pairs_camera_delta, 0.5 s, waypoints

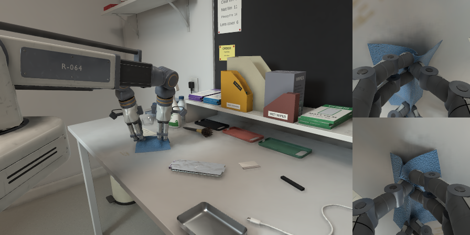R -53 72 945, -8 85 52, -3 52 -85, 0, tips 0 -7 146, 12 5 147, -12 4 148. L -142 77 953, 21 84 51, 4 -53 85, 0, tips 0 7 146, 12 -5 147, -12 -3 148. Camera 1138, -6 -96 -28

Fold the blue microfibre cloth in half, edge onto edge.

R: position x=-1 y=-26 z=-7 rotation rx=+19.6 ry=-2.4 rz=+0.7 thumb thumb_x=+0 thumb_y=+11 thumb_z=-4 index index_x=+0 index_y=-9 index_z=-4 middle middle_x=+0 middle_y=-8 middle_z=-4 | L: position x=-2 y=-26 z=-8 rotation rx=+19.6 ry=+1.1 rz=-3.4 grip=+1 thumb thumb_x=+0 thumb_y=-11 thumb_z=-5 index index_x=+0 index_y=+9 index_z=-4 middle middle_x=+0 middle_y=+10 middle_z=-4
